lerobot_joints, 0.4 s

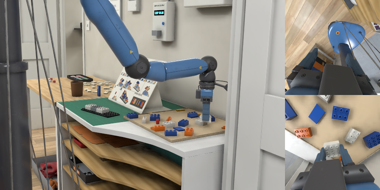R joints 42 27 70 0 -96 -147, 460 -562 67, -1 0 -100, 97 26 -1, 46. L joints 10 -48 143 0 -100 -10, 134 225 100, -9 -1 -100, 0 -100 1, 94. Torso joints 697. Base. Camera -1000 -957 451, 88 42 -19, 43 -90 1
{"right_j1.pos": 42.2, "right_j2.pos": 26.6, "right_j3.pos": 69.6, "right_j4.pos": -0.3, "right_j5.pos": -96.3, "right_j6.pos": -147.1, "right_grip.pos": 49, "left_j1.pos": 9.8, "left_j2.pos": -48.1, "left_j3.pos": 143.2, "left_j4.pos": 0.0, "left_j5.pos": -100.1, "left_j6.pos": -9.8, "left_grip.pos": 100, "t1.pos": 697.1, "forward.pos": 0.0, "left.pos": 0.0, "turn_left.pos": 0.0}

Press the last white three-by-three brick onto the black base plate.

{"right_j1.pos": 42.2, "right_j2.pos": 26.8, "right_j3.pos": 70.3, "right_j4.pos": -0.3, "right_j5.pos": -97.4, "right_j6.pos": -147.1, "right_grip.pos": 39, "left_j1.pos": 9.9, "left_j2.pos": -48.1, "left_j3.pos": 143.2, "left_j4.pos": 0.0, "left_j5.pos": -100.1, "left_j6.pos": -9.9, "left_grip.pos": 100, "t1.pos": 697.1, "forward.pos": -0.1, "left.pos": 0.0, "turn_left.pos": 0.0}
